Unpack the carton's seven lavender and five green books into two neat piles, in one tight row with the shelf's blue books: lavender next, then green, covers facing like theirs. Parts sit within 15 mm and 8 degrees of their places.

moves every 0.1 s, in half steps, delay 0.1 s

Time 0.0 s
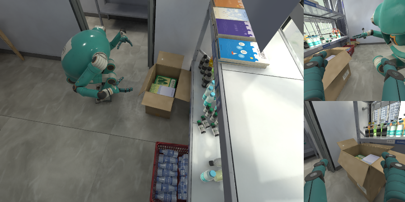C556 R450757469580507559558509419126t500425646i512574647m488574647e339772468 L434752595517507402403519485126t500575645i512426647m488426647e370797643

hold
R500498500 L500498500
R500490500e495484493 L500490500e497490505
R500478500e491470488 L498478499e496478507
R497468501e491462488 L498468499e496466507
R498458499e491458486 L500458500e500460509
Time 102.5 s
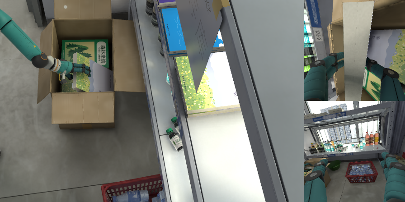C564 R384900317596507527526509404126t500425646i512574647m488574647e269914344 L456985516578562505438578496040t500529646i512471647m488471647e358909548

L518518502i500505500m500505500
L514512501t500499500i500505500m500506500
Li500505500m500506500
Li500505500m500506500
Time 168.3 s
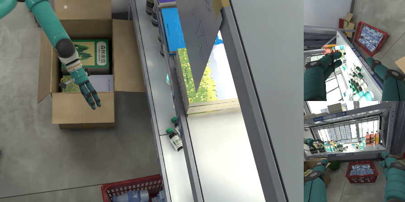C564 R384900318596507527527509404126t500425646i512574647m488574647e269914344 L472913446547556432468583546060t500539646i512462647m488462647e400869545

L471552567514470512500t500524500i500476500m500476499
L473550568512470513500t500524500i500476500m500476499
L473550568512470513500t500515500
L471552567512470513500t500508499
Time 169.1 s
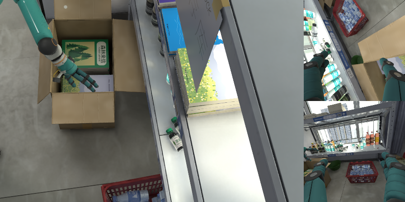C564 R384900318596507528527509404126t500425646i512574647m488574647e269914344 L460937477556577469433564537126t500572646i512429647m488429647e387865553

L471552567508470517500
L473552565508470517500
L474552567506470519500
L473552568503470519500
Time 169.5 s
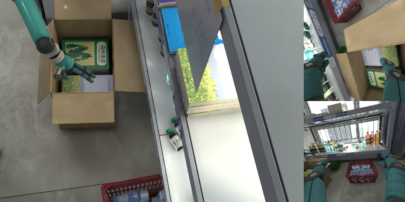C564 R384900318596507528527509404126t500425646i512574647m488574647e269914344 L453949492550585485418552523126t500572646i512429647m488429647e384865555

L473552568503470519500
L476554565503472519500
L477558558502474517500
L484568545501480513500
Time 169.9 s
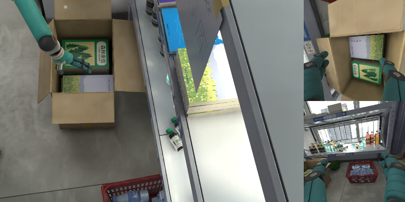C564 R384900318596507528527509404126t500425646i512574647m488574647e269914344 L447961508539592497408539505126t500572646i512429647m488429647e382866556

L489578529501488510500
L497584514501494507500
L501590504500498506500
L503594500e507574478
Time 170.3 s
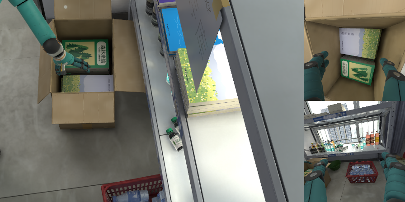C564 R384900318596507528527509404126t500425646i512574647m488574647e269914344 L445978515531595502405531495126t500572646i512429647m488429647e382877555

L501594499500500503500e508570473
L503594500e507570469
L503592500500500503500
L501584499500502503500
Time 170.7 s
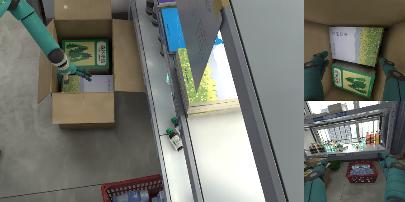C564 R384900318596507527527509404126t500425646i512574647m488574647e269914344 L445999515528596501404528494126t500572646i512429647m488429647e384894549

L501570499500502503500
L501550501
L501530501
L501512499
